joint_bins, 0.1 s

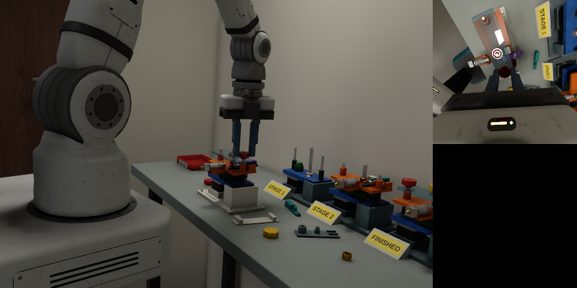R joints -9 17 126 -1 37 -54, 460 61 134, -1 -1 -100, 89 -45 0, 25. Torso joints 471. Base. Camera -233 -660 349, 63 75 -20, 77 -64 5

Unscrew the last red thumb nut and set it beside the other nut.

128 128 128 128 127 85 0 128 128 128 128
